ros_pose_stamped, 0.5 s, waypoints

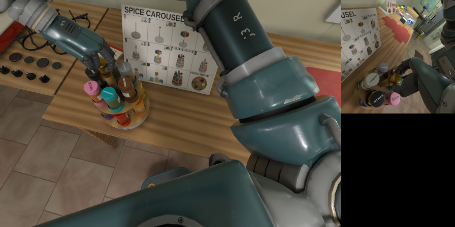R 459 77 298, 1 1 -100, -49 -87 -1, 28, tips 14 25 124, 24 69 125, 6 67 125, -9 42 56, -22 42 51. Base. Head -17 66. Camera 110 -18 644, 39 -12 -91, -30 -95 0
pose: {position: {x: 0.4589, y: 0.0773, z: 0.2982}, orientation: {x: -0.968, y: 0.253, z: -0.002, w: 0.003}}
gripper: {position: 0.0277}
thumb: {thumb_x: 0.0136, thumb_y: 0.0254, thumb_z: 0.1240}
index: {index_x: 0.0238, index_y: 0.0690, index_z: 0.1249}
middle: {middle_x: 0.0058, middle_y: 0.0673, middle_z: 0.1251}
ring: {ring_x: -0.0094, ring_y: 0.0417, ring_z: 0.0565}
little: {little_x: -0.0220, little_y: 0.0416, little_z: 0.0507}
base: {forward: 0.0000, left: 0.0000, turn_left: 0.000}
head: {pan: -0.302, tilt: 1.149}

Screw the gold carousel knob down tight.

pose: {position: {x: 0.4603, y: 0.0770, z: 0.2973}, orientation: {x: -1.000, y: 0.000, z: 0.000, w: 0.008}}
gripper: {position: 0.0404}
thumb: {thumb_x: 0.0144, thumb_y: 0.0193, thumb_z: 0.1240}
index: {index_x: 0.0238, index_y: 0.0737, index_z: 0.1250}
middle: {middle_x: 0.0057, middle_y: 0.0758, middle_z: 0.1253}
ring: {ring_x: -0.0093, ring_y: 0.0400, ring_z: 0.0611}
little: {little_x: -0.0220, little_y: 0.0408, little_z: 0.0516}
base: {forward: -0.0001, left: -0.0001, turn_left: 0.000}
head: {pan: -0.299, tilt: 1.149}
